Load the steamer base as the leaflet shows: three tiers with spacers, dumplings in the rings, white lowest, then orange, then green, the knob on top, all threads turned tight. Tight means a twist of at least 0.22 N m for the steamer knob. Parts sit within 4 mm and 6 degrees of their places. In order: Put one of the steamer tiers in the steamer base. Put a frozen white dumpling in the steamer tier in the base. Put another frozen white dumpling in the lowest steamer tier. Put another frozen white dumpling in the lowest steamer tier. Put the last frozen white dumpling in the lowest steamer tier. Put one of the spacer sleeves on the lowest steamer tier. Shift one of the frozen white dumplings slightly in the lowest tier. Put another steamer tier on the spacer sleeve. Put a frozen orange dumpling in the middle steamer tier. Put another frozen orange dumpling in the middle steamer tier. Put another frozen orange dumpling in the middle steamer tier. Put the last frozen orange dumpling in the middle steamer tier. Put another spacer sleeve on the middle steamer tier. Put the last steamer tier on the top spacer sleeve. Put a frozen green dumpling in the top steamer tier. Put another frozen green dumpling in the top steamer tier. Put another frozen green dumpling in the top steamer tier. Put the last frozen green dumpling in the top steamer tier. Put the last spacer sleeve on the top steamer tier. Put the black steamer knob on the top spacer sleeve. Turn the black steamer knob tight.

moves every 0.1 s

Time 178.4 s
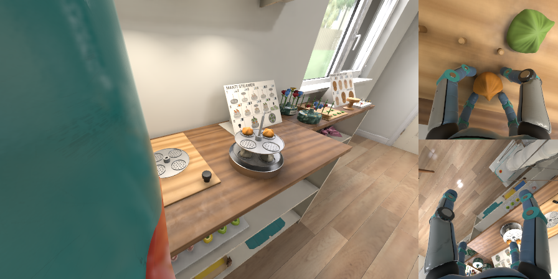C532 R583480256500600500449500586126t500427623i572500623m500572623r428500623e601459193 L421601317500600500501500600056t500535623i535500623m500465623r465500623e391518259 E560532

Lt500495500i495500500m500505500r505500500
Lt500495500i495500500m500505500r505500500
Lt500495500i495500500m500505500r505500500
Lt500495500i495500500m500505500r505500500
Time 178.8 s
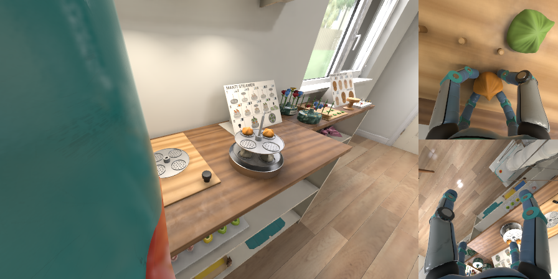C532 R583480256500600500449500586126t500427623i572500623m500572623r428500623e601459193 L421601317500600500501500600046t500529623i530500623m500470623r470500623e391518259 E560532

Lt500495500i495500500m500506500r505500500
Lt500499499i498500499m500503499r502500499
Lt500498499i496500498m500504498r504500498
L500497500m500504498
